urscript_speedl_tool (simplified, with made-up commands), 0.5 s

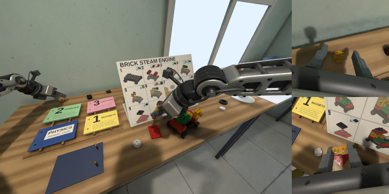R 42 268 286, -52 78 34, 55 0 84, 31. L -533 336 500, 4 75 66, 100 0 -7, 56. Base. Camera 1132, 0 57 82, 100 0 0

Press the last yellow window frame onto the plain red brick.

right: speedl(in_tool([-0.080, 0.192, -0.091, -0.27, 0.00, 0.34]), a=5)
right: rq_move(209)
left: speedl(in_tool([0.000, 0.000, 0.000, 0.00, 0.00, 0.00]), a=5)
left: rq_move(125)
set_base([0.000, 0.000, 0.000])
